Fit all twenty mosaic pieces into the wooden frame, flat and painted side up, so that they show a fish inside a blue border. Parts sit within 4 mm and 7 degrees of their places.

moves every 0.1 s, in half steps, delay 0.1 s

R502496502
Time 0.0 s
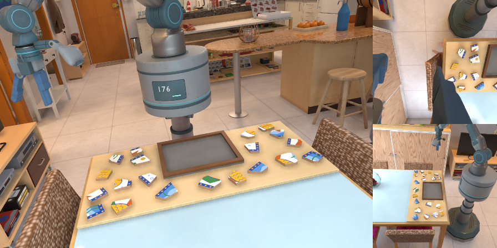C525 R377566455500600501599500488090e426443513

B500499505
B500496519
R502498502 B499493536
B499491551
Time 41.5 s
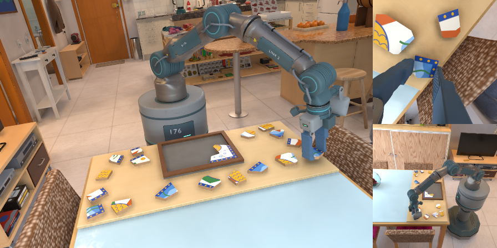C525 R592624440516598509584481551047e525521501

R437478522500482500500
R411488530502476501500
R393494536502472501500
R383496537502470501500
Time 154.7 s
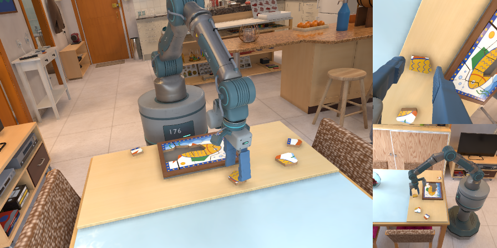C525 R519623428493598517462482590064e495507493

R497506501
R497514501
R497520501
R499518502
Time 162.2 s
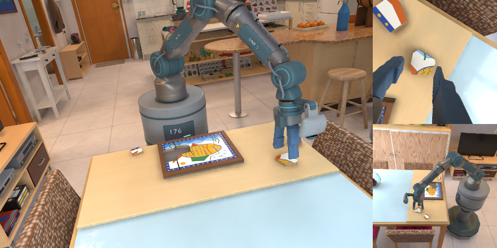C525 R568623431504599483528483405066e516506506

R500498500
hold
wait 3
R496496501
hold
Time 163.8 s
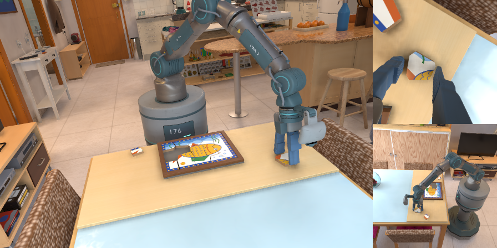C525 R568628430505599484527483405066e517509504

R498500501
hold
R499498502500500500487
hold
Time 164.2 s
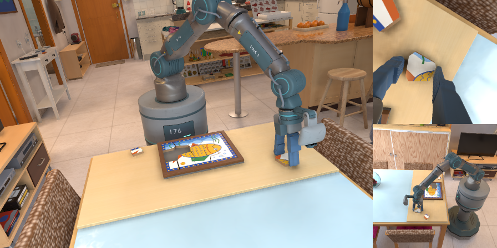C525 R568629430505599484527483405066e517510503

hold
R498496501
hold
R498496501500500500495
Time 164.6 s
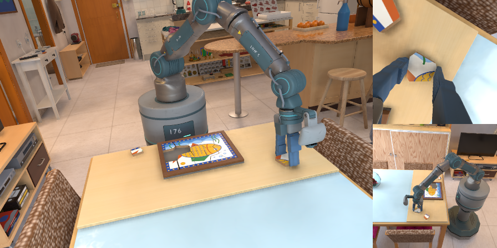C525 R568629430504599484527483405057e517510503

hold
hold
R498490501
R498482501
R498472501
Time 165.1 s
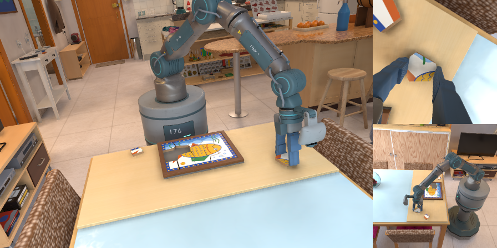C525 R568628430504599484527483405057e517509504

R495464503500498500500
R483462508500492500500
R466468517500484500500
R441478528500470500500
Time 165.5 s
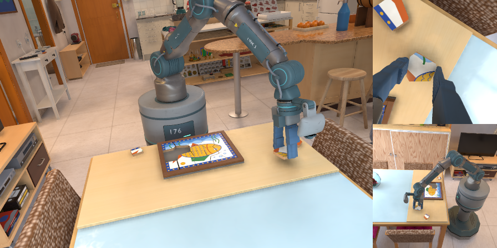C525 R566622431505599484531483407057e515505506

R419488537500458500500
R402494544501450498500
R392496548502446501500
R388496549502444501500
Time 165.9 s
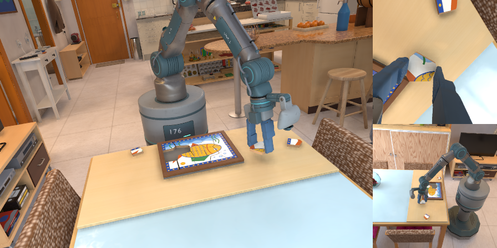C525 R547620440511598486560482422057e504494510

R389498553502442501500
R390498552501442501500
R388498551501442502500
R389498552504442502500
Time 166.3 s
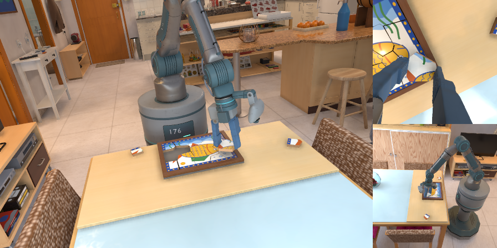C525 R523619451516598492587482455057e491485515

R389500550503442503500
R392504550501442502500
R396506548500444502500
R411510541502454502500
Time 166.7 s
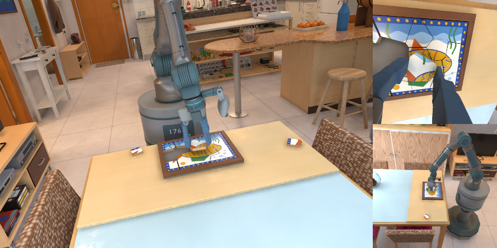C525 R500620462518598499598482496057e478481518

R432512531502464502500
R458510519502478504500
R480504509501488504500
R495502503
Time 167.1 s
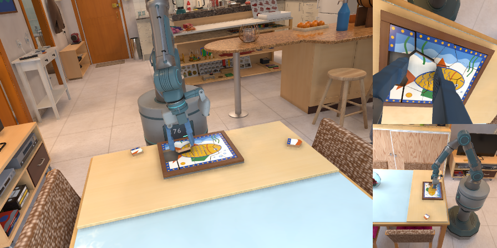C525 R487623467517598504597483518057e471480519

R500500502
hold
R500496502
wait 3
R502498500
hold
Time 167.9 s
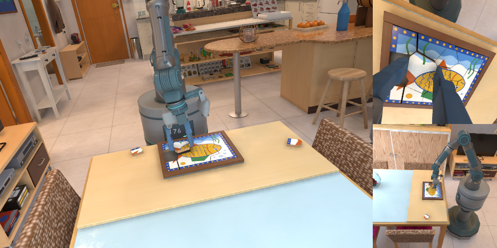C525 R487623468516599505597483519057e471480518

hold
hold
R500500502498500500500
R499506504
R499508504498500500500
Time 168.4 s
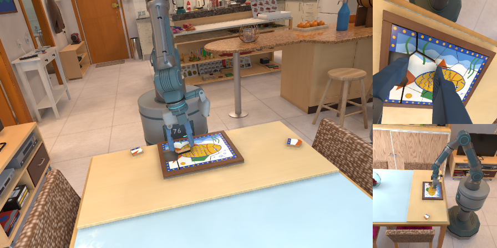C525 R487623467516599504597483519057e471480518

R500508502
R500506502
R502506502
R502504502500500500510
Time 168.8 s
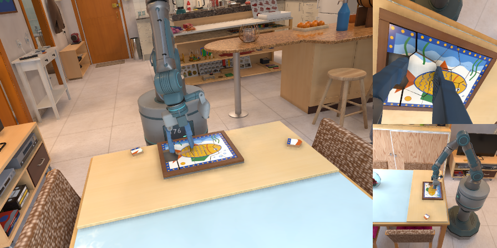C525 R487625468516599504597483520057e471481517

hold
hold
hold
hold
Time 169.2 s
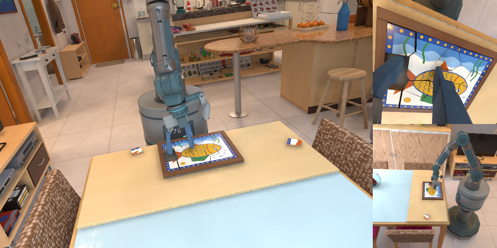C525 R487626468516599504597483520067e472481516

hold
hold
R500498502500500500494
hold
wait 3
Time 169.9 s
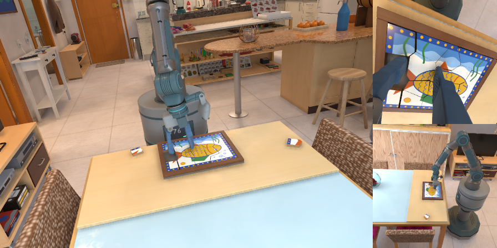C525 R487626468516599504597483520061e472481516

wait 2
R502494502
R502488502
R500480502
R496476501500500500488
R483474503500496498500
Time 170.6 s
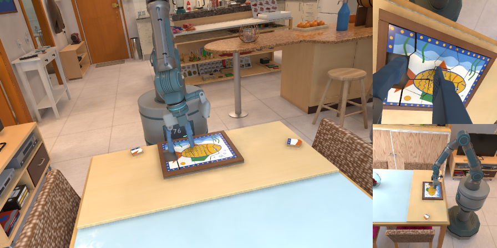C525 R487624468516599504597483520061e472480518

R468478508500492498500
R440486514500488498500
R415492521500484498500
R396496525501480498500
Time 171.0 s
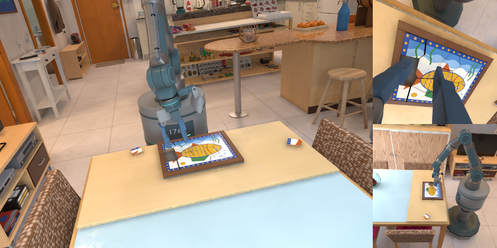C525 R480620469517598505595482525049e467478521

R388500527501478498500
R385504526503476499500
R389508525502478501500
R405510521502482501500
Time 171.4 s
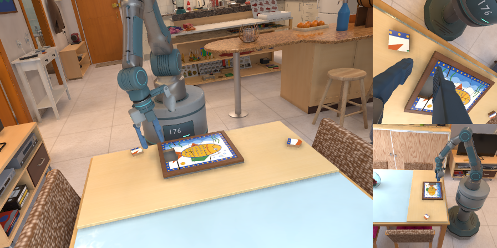C525 R456620474520598508589479540049e456478522

R429510518502486501500
R458508512501490503500
R480504507501494503500
R494500503
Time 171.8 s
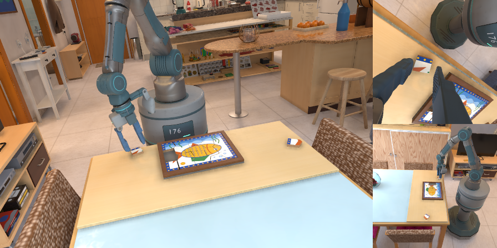C525 R440622478519597511584478549049e447480521

hold
hold
hold
hold
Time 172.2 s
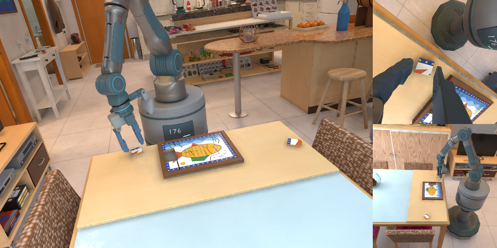C525 R439623478518598512584478550049e447481521

hold
R503498502
hold
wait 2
R501508503
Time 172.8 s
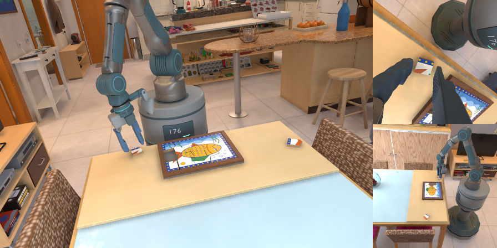C525 R439623478518598512584478550049e447481521

R499516502
R499520502499500502500
R501518503
R503514502
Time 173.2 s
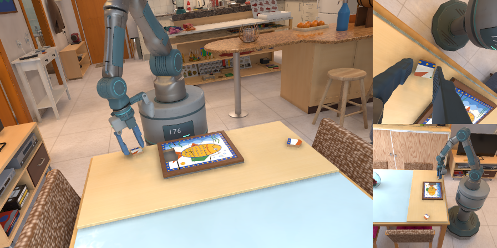C525 R439627478518598511584479550049e446482519

R502508501
R502504501
hold
hold
